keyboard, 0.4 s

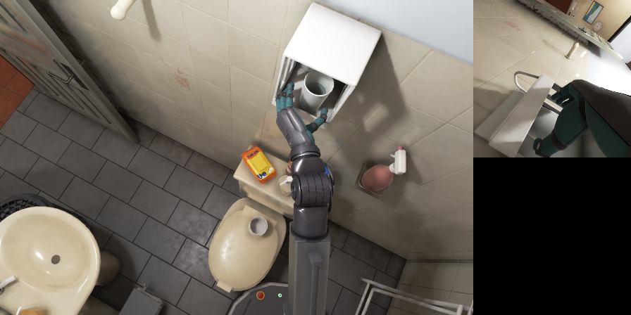R 169 756 363, 53 18 83, -84 1 54, 81, tips 15 0 122, 21 95 121, 4 96 123, -12 96 120, -28 95 102. Camera 1913, 0 96 28, 100 0 0

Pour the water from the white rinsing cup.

> d16 w25 e6
